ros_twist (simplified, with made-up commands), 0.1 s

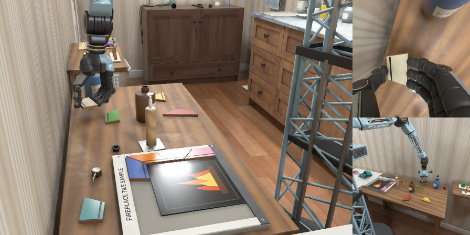R 536 -541 58, 10 1 -99, -99 -11 -10, 44, tips 0 -69 177, 30 -2 169, 0 -1 169, -30 -1 169. Camera 825 638 514, -43 -81 -41, -89 46 1

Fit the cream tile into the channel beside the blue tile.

twist: {linear: {x: 0.012, y: 0.206, z: 0.053}, angular: {x: 0.01, y: 0.02, z: 1.34}}
gripper: {position: 0.029}
thumb: {thumb_x: 0.000, thumb_y: 0.000, thumb_z: 0.000}
index: {index_x: 0.000, index_y: 0.000, index_z: 0.000}
middle: {middle_x: 0.000, middle_y: 0.000, middle_z: 0.000}
ring: {ring_x: 0.000, ring_y: 0.000, ring_z: 0.000}
